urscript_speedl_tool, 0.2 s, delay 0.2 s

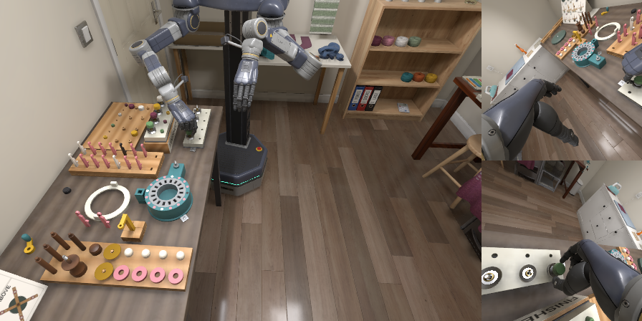R -218 707 862, -7 100 5, 80 9 -59, 20, tips 15 24 124, 15 74 126, 7 45 64, -10 42 57, -22 41 52. L 7 532 830, 0 100 0, 27 0 96, 96, tips 15 12 123, 21 -106 124, 4 -106 125, -13 -107 122, -28 -104 102. Base. Camera 1629, 1 72 69, 100 -1 0

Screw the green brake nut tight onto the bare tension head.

speedl(in_tool([0.003, -0.002, 0.001, 0.00, 0.00, 0.00]), a=5) # right
rq_move(202) # right
set_thumb([0.000, 0.000, 0.000]) # right
set_index([0.000, 0.000, 0.000]) # right
set_middle([0.000, 0.003, 0.019]) # right
set_ring([0.000, -0.005, 0.010]) # right
set_little([0.001, -0.005, 0.007]) # right
speedl(in_tool([-0.002, 0.001, 0.000, 0.00, 0.00, 0.00]), a=5) # left
rq_move(0) # left
set_thumb([0.000, 0.000, 0.000]) # left
set_index([0.000, 0.000, 0.000]) # left
set_middle([0.000, 0.000, 0.000]) # left
set_ring([0.000, 0.000, 0.000]) # left
set_little([0.000, 0.000, 0.000]) # left
set_base([0.000, 0.000, 0.00])
